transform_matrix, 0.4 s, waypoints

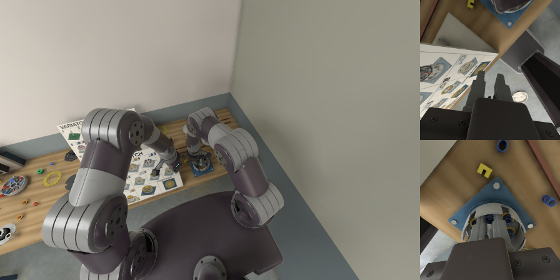R 447 -89 902, 0 0 -100, 86 -51 0, 14. L 367 36 1046, 0 0 -100, -88 -48 0, 19. Base. Camera 11 -25 1755, 54 -20 -82, -34 -94 0
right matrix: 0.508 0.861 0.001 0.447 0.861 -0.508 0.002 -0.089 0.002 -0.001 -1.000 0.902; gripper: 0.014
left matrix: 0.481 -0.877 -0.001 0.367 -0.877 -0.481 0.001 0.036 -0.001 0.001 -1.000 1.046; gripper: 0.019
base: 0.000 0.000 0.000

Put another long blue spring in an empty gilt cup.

right matrix: 0.508 0.862 0.001 0.448 0.862 -0.508 0.003 -0.089 0.003 0.000 -1.000 0.893; gripper: 0.006
left matrix: 0.481 -0.877 -0.001 0.367 -0.877 -0.481 0.002 0.037 -0.002 0.000 -1.000 1.046
